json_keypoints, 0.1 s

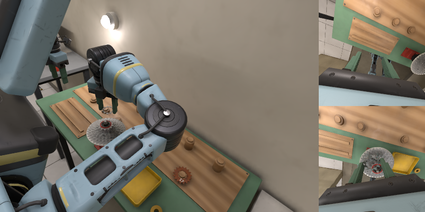R 425 28 191, 1 0 -100, 47 -88 1, 48. L 369 295 221, 1 -1 -100, 17 -99 1, 60. Base. Camera 139 -455 652, 61 49 -62, 69 -72 10
{"right": {"points": [423.7, 28.3, 311.4, 409.3, 58.1, 191.2, 441.0, -1.7, 191.7]}, "left": {"points": [368.2, 295.8, 341.2, 375.9, 255.6, 221.5, 362.1, 334.6, 221.0]}, "base": [0.0, 0.0, 0.000]}

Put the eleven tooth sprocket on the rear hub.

{"right": {"points": [398.3, 5.7, 306.6, 383.3, 27.1, 186.3, 414.2, -18.0, 186.8]}, "left": {"points": [368.3, 295.8, 341.3, 376.0, 255.7, 221.5, 362.2, 334.7, 221.0]}}
